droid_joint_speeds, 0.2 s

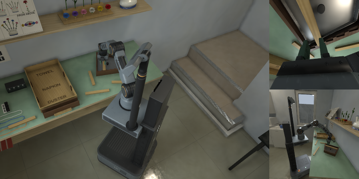R joints 34 53 79 0 48 31, 513 -308 105, 1 0 -100, -91 -42 -1, 30. Torso joints 566. Base. Camera -334 920 1534, 24 -59 -77, -87 -48 11

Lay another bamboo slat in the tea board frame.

[-0.28, -0.54, 1.04, 0.02, -0.46, 1.39, 0.68, 0.000, 0.000, 0.000, 0.00]
